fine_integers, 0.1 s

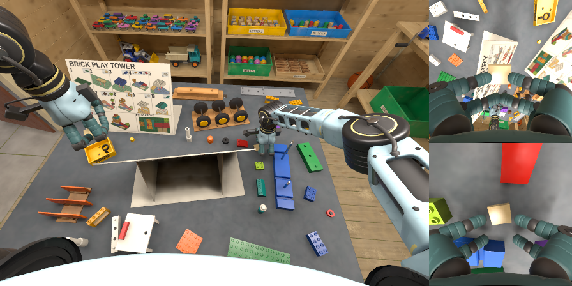R 559 -175 803, 0 -9 -100, 100 8 -1, 37, tips 19 -27 112, 19 27 112, -19 27 111, -19 -27 111. L 360 291 1132, 8 -6 -100, 89 46 4, 20, tips 19 17 108, 19 -19 108, -19 -6 108, -19 6 108. Base. Head 4 56. Camera 125 6 1467, 55 4 -83, 7 -100 0
55904,-17530,80334,20840,22654,-989,3738,1857,-2685,11174,1857,2673,11163,-1857,2709,11138,-1857,-2701,11129,36008,29065,113219,15892,25977,-102,2007,1857,1702,10845,1857,-1925,10815,-1857,-621,10832,-1857,585,10841,0,0,0,720,9781

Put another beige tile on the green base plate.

55936,-17461,79761,20819,22651,-965,3763,1857,-2702,11180,1857,2634,11144,-1857,2712,11132,-1857,-2706,11123,36005,29047,113220,15892,25980,-101,535,1857,1492,10732,1857,-1530,10617,-1857,-316,10623,-1857,285,10638,-15,-1,1,720,9781
